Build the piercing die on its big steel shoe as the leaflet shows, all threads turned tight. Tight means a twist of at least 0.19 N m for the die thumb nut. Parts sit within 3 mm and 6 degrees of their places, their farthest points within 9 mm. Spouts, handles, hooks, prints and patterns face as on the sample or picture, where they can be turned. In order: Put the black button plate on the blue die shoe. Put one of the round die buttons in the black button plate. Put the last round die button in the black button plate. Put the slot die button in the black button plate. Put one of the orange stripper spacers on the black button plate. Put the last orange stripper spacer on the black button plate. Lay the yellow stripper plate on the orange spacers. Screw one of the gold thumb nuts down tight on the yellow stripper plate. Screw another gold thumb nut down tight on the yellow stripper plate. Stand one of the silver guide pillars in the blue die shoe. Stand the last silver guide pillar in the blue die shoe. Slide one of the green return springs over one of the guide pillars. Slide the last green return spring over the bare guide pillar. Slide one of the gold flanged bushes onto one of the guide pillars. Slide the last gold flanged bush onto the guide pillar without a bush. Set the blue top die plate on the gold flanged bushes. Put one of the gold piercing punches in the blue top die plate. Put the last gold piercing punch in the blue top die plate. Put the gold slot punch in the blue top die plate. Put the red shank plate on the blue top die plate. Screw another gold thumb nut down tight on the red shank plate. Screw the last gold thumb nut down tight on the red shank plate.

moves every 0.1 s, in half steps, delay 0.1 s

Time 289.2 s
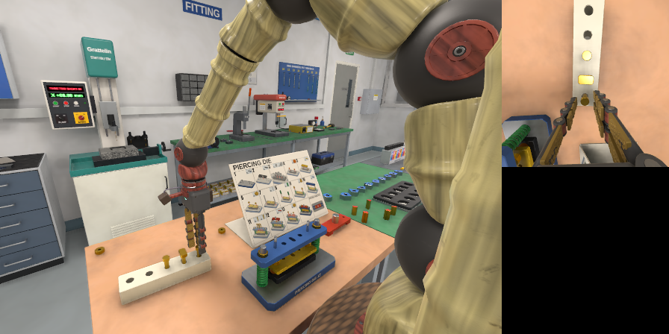C517 R461599390500600500441500581035e518455342

hold
R502496500502500502465
hold
hold
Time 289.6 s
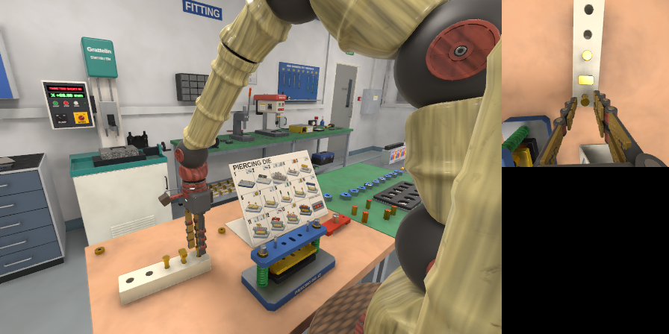C517 R461600390499600501441499581035e518455342

hold
hold
hold
hold
